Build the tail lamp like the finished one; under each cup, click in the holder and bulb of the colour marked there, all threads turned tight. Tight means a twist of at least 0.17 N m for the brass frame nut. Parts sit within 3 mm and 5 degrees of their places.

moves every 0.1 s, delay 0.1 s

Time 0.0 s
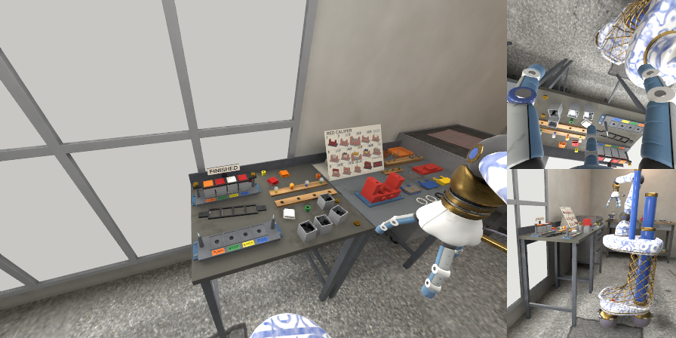C534 R592597308500600501400500493142t500418647i571541647m429541647e550541239 E496534

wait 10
Rt500506500i495497500m505497500
Rt500512500i490494500m510494500
Rt500511500i490494500m510494500
Rt500509499i491495499m509495499
Rt500506500i491495500m509495500
Rt500505500i490495500m510495500
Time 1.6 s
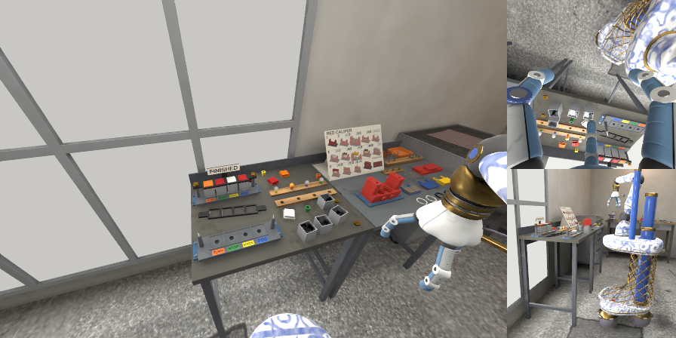C534 R592597308500600501400500493118t500432647i558533647m442533647e550541239 E496534

Rt500506500i490494500m510494500
Rt500507500i490494500m510494500
R500502500t500508500i490494500m510494500
R500508500t500508500i490494500m510494500e500509500
R500517500t500508500i490494500m510494500e500518500
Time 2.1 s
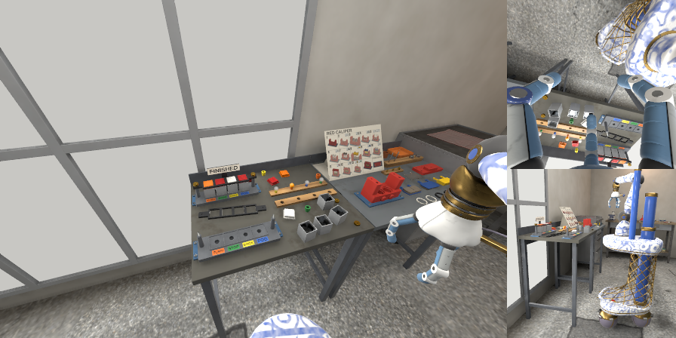C534 R592598308500600501400500493088t500443647i543525647m457525647e550541239 E496534

R500524500t500508500i490494500m510494500e500523500
R500527500t500508500i489494500m511494500e500522499
R500525500t500511500i490494500m510494500e500521499
R500522500t500512500i495497500m505497500e500521500
R500518500t500512500i496498500m503498500e500521500
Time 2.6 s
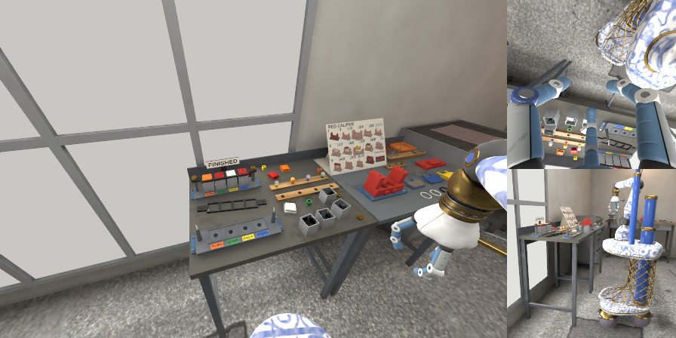C534 R592599308500600501400500493056t500457647i528516647m472516647e550540239 E496534

R500513500t500508500i499499500e500521501
Rt500513496i482489492m518489492
Rt500503500i499500500m501500500
Rt500501501i503502501m497502501
Rt500498502m492505503
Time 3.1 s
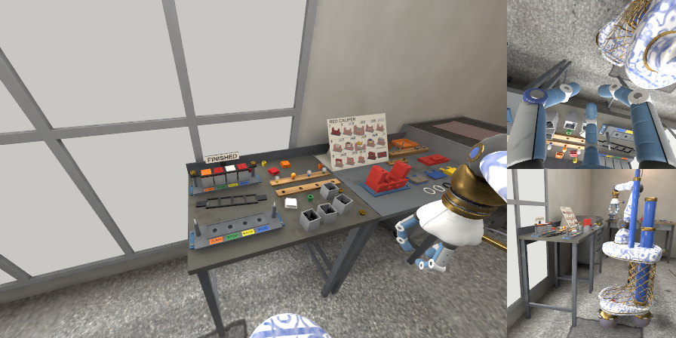C534 R592597308500600501400500493034t500471646i520511645m480511645e550541239 E496534

hold
Rt500501500 B501500500
B505499500
B513497500
B521495499
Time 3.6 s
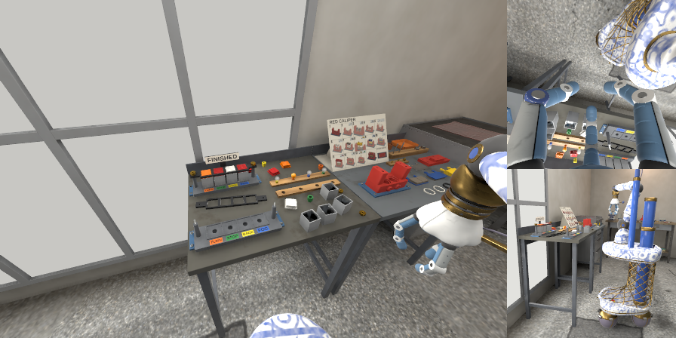C534 R592597308500600501400500493043t500470647i526515647m474515646e550541239 E496534

B529493499
B536491499
B541490499
B546489498
B549488498
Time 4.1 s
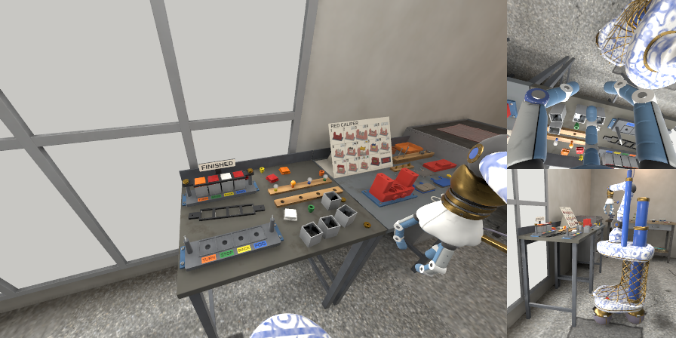C534 R592597308500600501400500493043t500470647i526515647m474515646e549541236 E496534

B552488498
B552488499
B552488499
B550488499
B546489498
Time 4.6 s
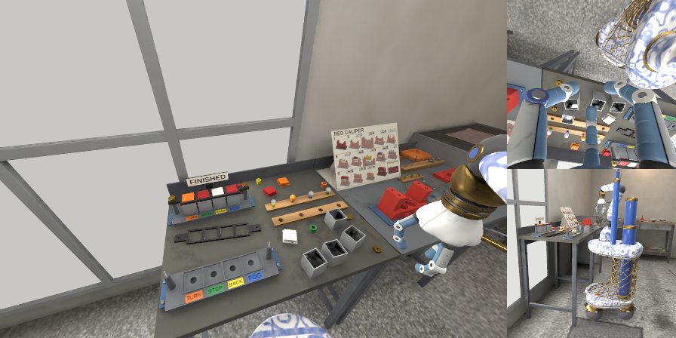C534 R592597308500600501400500493043t500470647i526515647m474515646e549541236 E496534

B540490498
B535491499
B528493499
B521495500
B512497500
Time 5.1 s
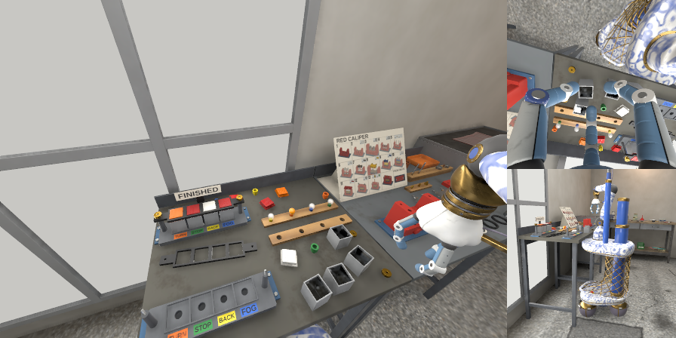C534 R592597308500600501400500493043t500470647i526515647m474515646e550541239 E496534

hold
hold
hold
hold
hold
R500499502500501499500
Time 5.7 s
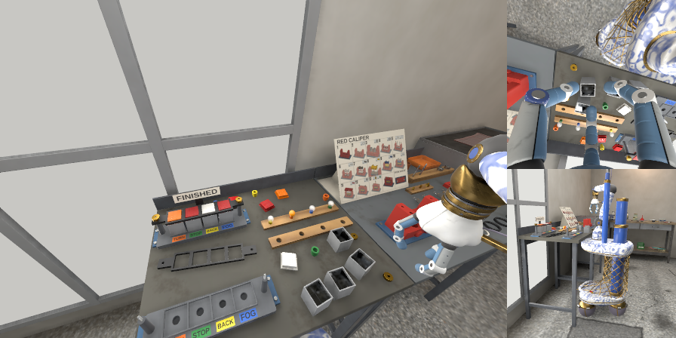C534 R592597308500600501400500493043t500470647i526515647m474515646e550541239 E496534

R500495508500503498500
R499489518500508495500e489494518
R497485530500512492500e483491530
R495485543501516490500e480491541
R493489557502518490500e481493552
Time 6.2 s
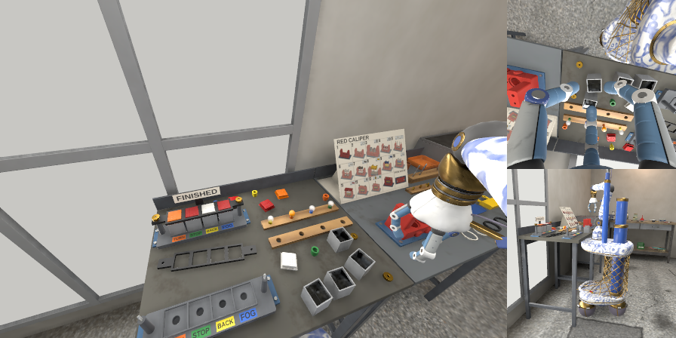C534 R592593315506600500400506504043t500470647i526515647m474515646e546539246 E496534

R491498567502520491500
R490511575502520494500
R491524578503520497500e500510569
R492537576504520501500e510516566
R494546570505520505500e519520560
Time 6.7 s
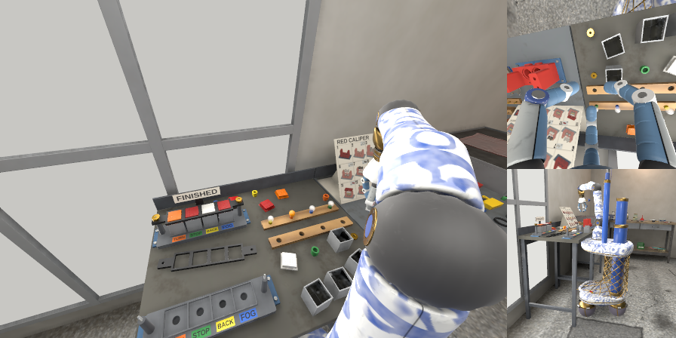C534 R588595350519598497409518537043t500470647i526515647m474515646e540539279 E496534

R494549562505519507500e522523552
R495547550505518509500e524524541
R496540538504515509500e523522531
R497530527503512508500e519517521
R498518516503507505500e512510511
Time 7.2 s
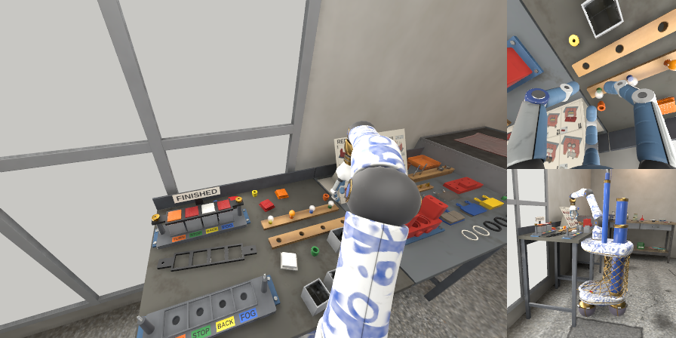C534 R584619379505600498425505566043t500470647i526515647m474515646e551551305 E496534

R500507507502503502500e505503503
R500501501
hold
hold
hold
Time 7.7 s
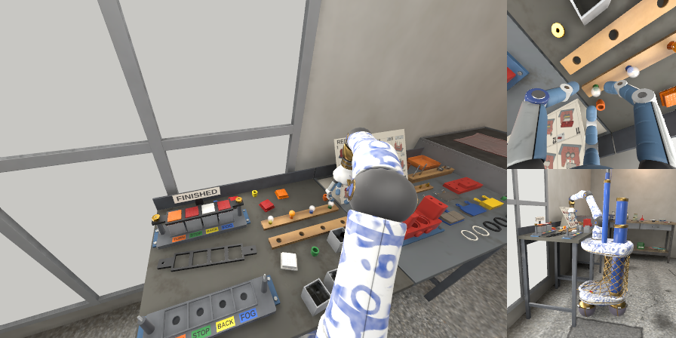C534 R584624383500600500430500571043t500470647i526515647m474515646e554554308 E496534

R500499500
hold
R500499500
R500499500
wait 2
R500499506
R500500513
R500506521
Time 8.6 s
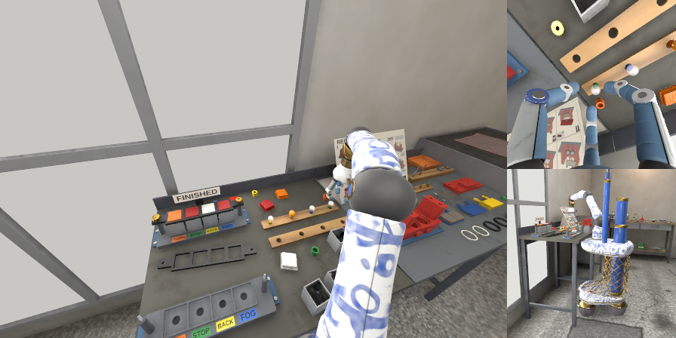C534 R584623385500600501430500571043t500470647i526515647m474515646e554554309 E496534

R500512527
R500518533
R500521535
R500522532
R500520526
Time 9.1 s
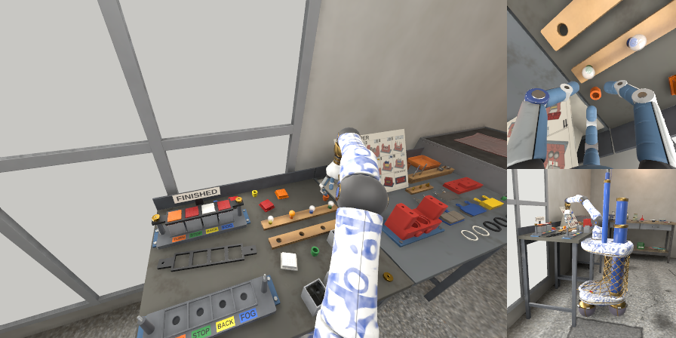C534 R584631400500600500430500571043t500470647i526515647m474515646e557567322 E496534

R500517518
R500513511
R500507505
hold
hold
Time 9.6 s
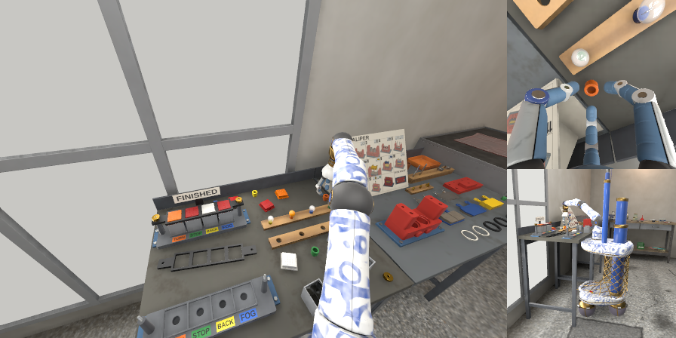C534 R584638407500600500430500571043t500470647i526515647m474515646e558579330 E496534

hold
R501508500t500505500i496497500m504498500
R501516501
R501516501t500505500i496497500m504498500
R500511500t500505500i495498500m504498500
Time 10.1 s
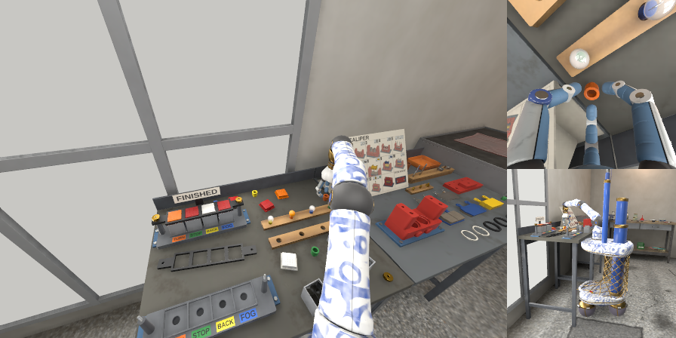C534 R584642407500600500430500571036t500474647i523513647m477513646e559579330 E496534

R500506499t500505500i495498500m504498500
R500503500t500505500i495498500m504497500
Rt500505500i495497500m504497500
Rt500505500i496497500m504497500
Rt500501500i495497500m502499500
